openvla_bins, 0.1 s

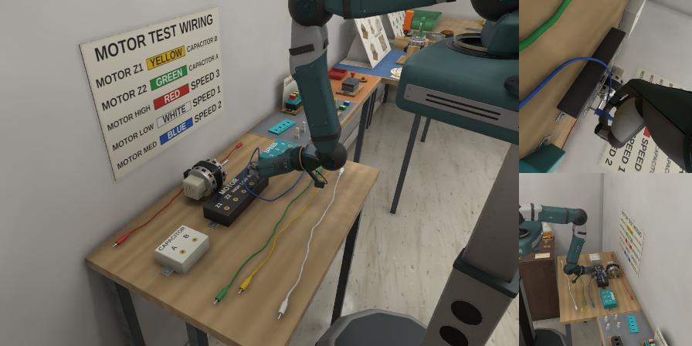R -7 -23 1063, -45 -13 88, -87 29 -40, 0, tips 18 35 106, 19 56 108, 6 45 63. Camera 1492, 0 -83 -56

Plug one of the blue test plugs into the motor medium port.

128 129 129 128 128 128 0 128 128 128 128 128 128 128 128 128
